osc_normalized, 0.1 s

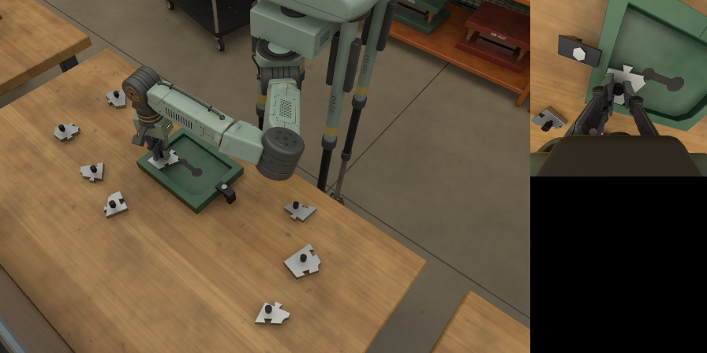R 578 -160 48, 0 0 -100, -24 97 0, 14. Base. Camera 1048 508 963, -49 -34 -80, -56 83 0

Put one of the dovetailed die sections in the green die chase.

[0.000, 0.000, 0.006, 0.000, 0.000, 0.000, 0.58, 0.000, 0.000, 0.000]
